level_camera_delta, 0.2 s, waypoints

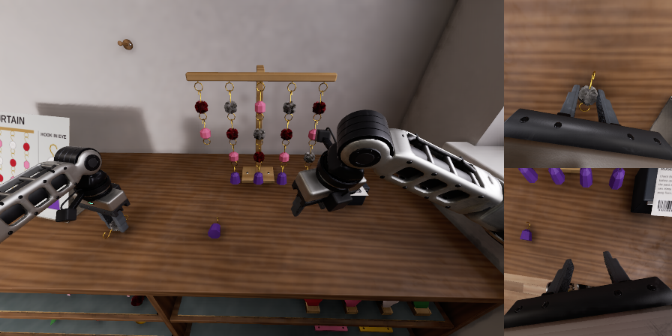R 126 318 306, -10 94 32, 95 0 31, 56. L -370 442 356, 0 100 0, -96 0 29, 31. Base. Head -18 35. Camera 1249, 0 58 82, 100 0 0

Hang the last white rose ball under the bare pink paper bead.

R500500500 L526457510482538510497 B500500500 E498500
